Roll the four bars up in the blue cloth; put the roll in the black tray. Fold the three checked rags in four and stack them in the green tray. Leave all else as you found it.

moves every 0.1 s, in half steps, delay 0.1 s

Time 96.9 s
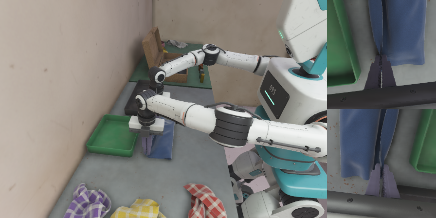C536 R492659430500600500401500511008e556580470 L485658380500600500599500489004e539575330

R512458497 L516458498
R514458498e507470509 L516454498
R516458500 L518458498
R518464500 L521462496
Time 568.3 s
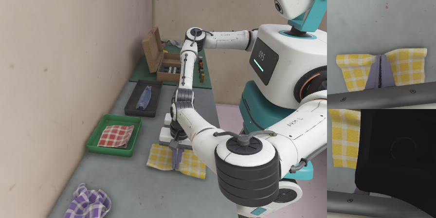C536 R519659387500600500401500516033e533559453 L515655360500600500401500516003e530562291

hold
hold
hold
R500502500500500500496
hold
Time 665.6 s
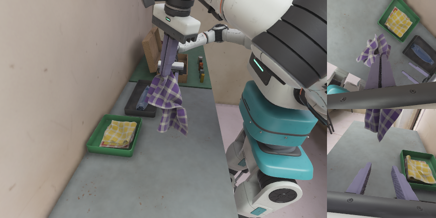C536 R506618435491550414401500511051e580567522 L500565378488598516439480576003e537518301

hold
hold
hold
hold
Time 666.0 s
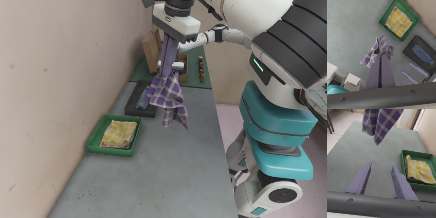C536 R506618435491550414401500511051e580567522 L500565378488598516439480576003e537518301

hold
hold
hold
hold
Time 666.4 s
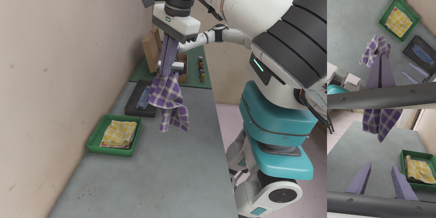C536 R506618435491550414401500511051e580567522 L500565378488598516438480576003e537518301

hold
hold
hold
hold
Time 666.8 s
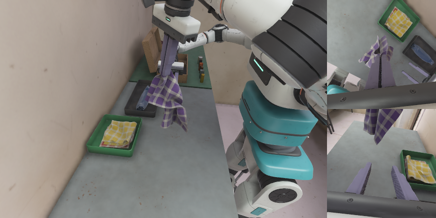C536 R506618435491550414401500511051e580567522 L500565378488598516438480576003e537518301

hold
hold
hold
hold
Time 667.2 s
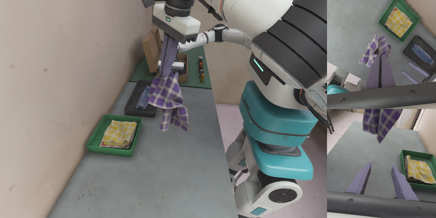C536 R506618435491550414401500511051e580567522 L500565378488598516438480576003e537518301

hold
hold
hold
hold
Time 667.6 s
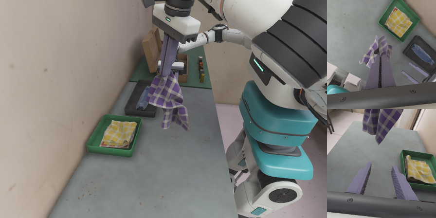C536 R506618435491550414401500511051e580567522 L500565378488598516439480576003e537518301

hold
hold
hold
hold
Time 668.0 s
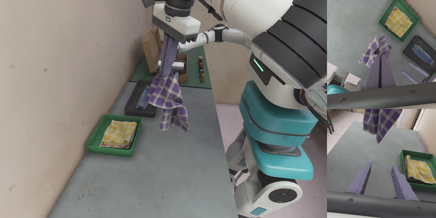C536 R506618435491550414401500511051e580567522 L500565378488598516439480576003e537518301

hold
hold
hold
hold
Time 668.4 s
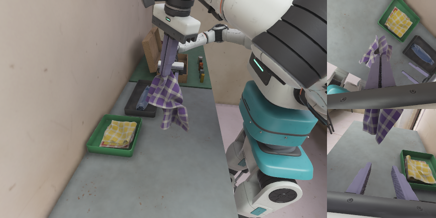C536 R506618435491550414401500511051e580567522 L500565378488598516439480576003e537518301

hold
hold
hold
hold
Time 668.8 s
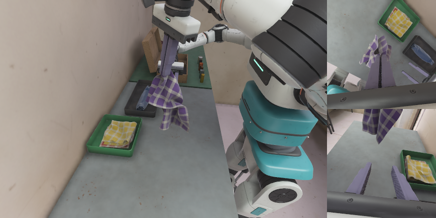C536 R506618435491550414401500511051e580567522 L500565378488598516439480576003e537518301

hold
hold
hold
hold
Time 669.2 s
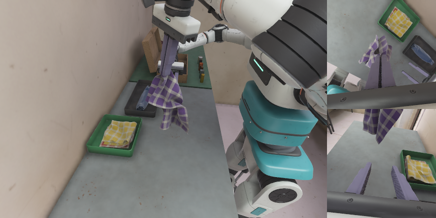C536 R506618435491550414401500511051e580567522 L500565378488598516439480576003e537518301

hold
hold
R500500496500500500497 L500500500500502500500
R501500494498500500496 L498500502498504500500
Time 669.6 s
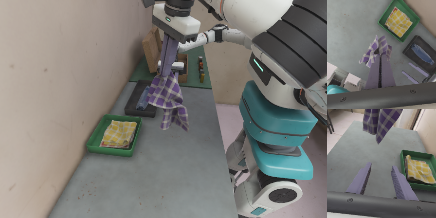C536 R506618435490550414401500511051e580567522 L500565378488598516439480576003e537518301

R499500488 L498500502498508500500
R500500484496500500500 L498500504498512500500
R500502478496500500500 L496500502498516500500
R499502474496500502497 L496500504498520500500
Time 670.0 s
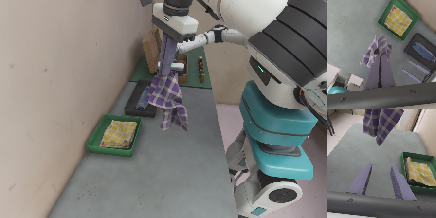C536 R506618432491548413401500511047e579567522 L499565379489598515444481581003e536518302

R499500470494500501500 L495500506498524500500
R500500468494500501500 L495500506498526500500
R500500464494500499500 L495500506498528500500
R498500462492502501497 L493500505498530500500
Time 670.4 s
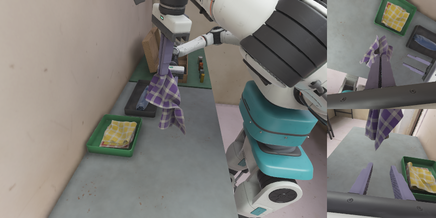C536 R506618425491545411401500510044e577570520 L498565380492599515460483590003e535519304

R500500462492500501500 L493500505496532500500e492502515
R500500462492500501500 L493500507496534500500
R498500462492500501500e491526489 L493500507498536498500
R500502464492500501497e493536487 L491500505498538498500
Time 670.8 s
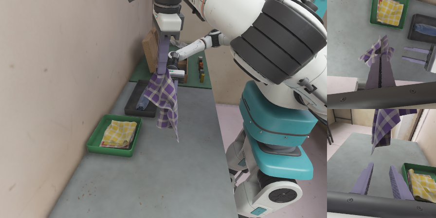C536 R506618417490539409401500511041e574573518 L497565381496599514483485598003e533520307

R500502466494500499500e491528487 L491500507500538500500
R500500466494500501500 L493500507500538500500
R500500468494502501500 L493500507500538500500
R499500472494502501500 L491500509500538498500
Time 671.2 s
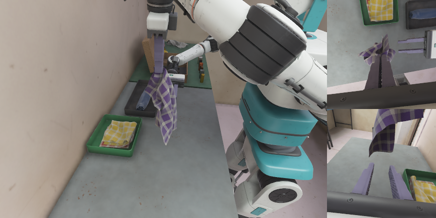C536 R506618409490534407401500510038e572579516 L495565382502599514512486598003e530522311

R498500478496500500500 L491500507500538498500
R500500482496500500496 L493500507500538498500
R500500486 L493500505502536500500
R501500492 L493500507502534500500
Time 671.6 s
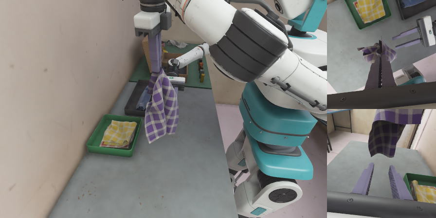C536 R506618404490531406401500511038e571581514 L493565384507599513539485591003e528524316

R500500496 L493500507502534498500
L493500507502532498500
L493500505502530498500
L495500506502526500500e502492514
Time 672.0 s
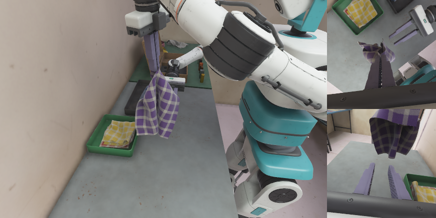C536 R505618404489531406401500511034e570582513 L492565385511599513560483578003e526525320

L496500504502524500500e505484513
L496498504502520498500
L498500504502516498500
L498502504502514500500
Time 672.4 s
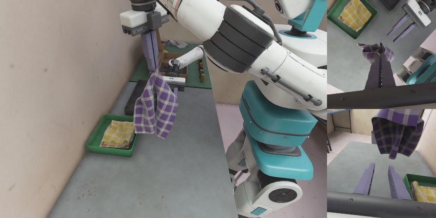C536 R506618404489531406401500511034e570582513 L491565386514598512572481567003e527524324

L498500502502510500500
L498500500502506500500
hold
L500500500
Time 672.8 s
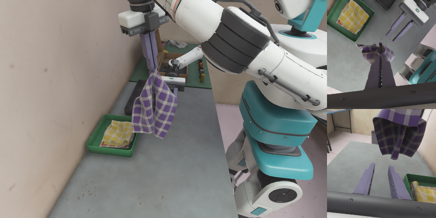C536 R506618404489531406401500511034e570582513 L491565387515598513577480561003e526525325

hold
hold
hold
hold
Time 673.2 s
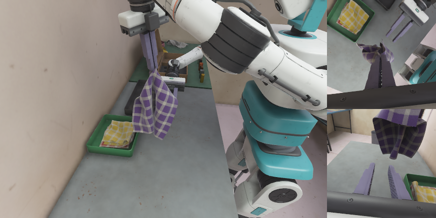C536 R506618404489531406401500511034e570582513 L491565387515598513577480561003e526525324

hold
hold
hold
hold
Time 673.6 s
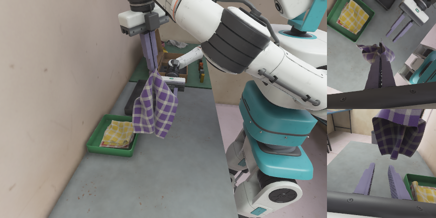C536 R506618404489531406401500511034e570582513 L491565387515598513576481561003e526525324

hold
R494498497496500502503e501516494
R485496492494500501506e496526485
R473494485492500501500e489532477
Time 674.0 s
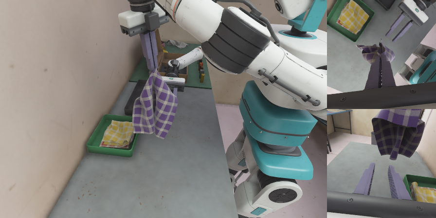C536 R505618403489530405401500511034e570583513 L491565387515598513576481561003e526525324

R466492482490500501509e483536470
R464494480488500501500
R466494480488500501503
R472494485490500503500e489530471
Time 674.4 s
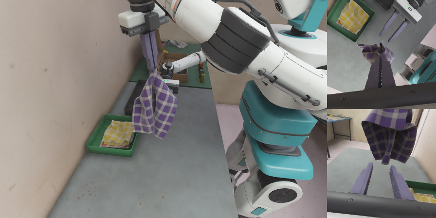C536 R498616399490522403401500511046e567590507 L491565387515598513576481561003e526525324

R481496490492500501500e496528477
R491498495
hold
hold
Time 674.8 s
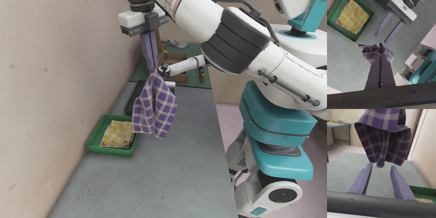C536 R494616397490517402401500510046e565595502 L491565387515598513576480561003e526525324

hold
hold
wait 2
L500500500498504500500
L500500500498508500500
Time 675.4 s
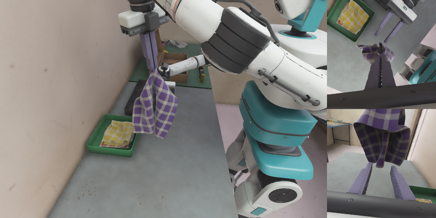C536 R494616397490517402401500510046e565595502 L491565387515598513576481561003e526525325

R498500502 L500500500500512500500
L500500500500516500500e503492506
R496500500 L500500500500522502500
R496500500 L500500500500528502500e505488513
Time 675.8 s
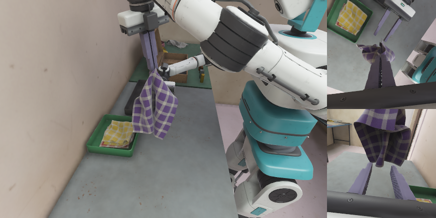C536 R494616398490517402401500511046e565595502 L491565387516598510582481555003e526524326

R496500500 L500500500500532502500
R496500500500500500503 L500498500500534502500
R496500502 L500500500500534502500e502490518
L500502500498536500500e510484521
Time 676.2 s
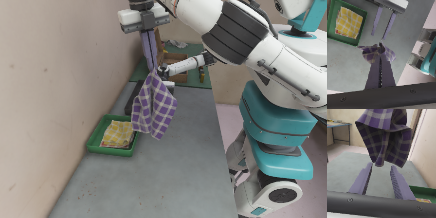C536 R493616397490517402401500510046e564595501 L491565387516598507592482534003e527523329

R498498500 L500500500498538500500
R498500500500500500504 L500498500500538500500
L500500500500536500500e502496518
R498500500 L500500500500534498500e506490519
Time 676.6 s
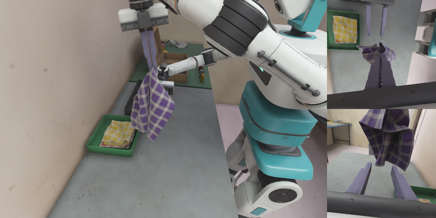C536 R492616398490517402401500510050e564595501 L491565387517598501598482508003e528521334

L500498500500532498500
L500500500500528498500
L500502500500524498500e504496515
L500500500498520500500
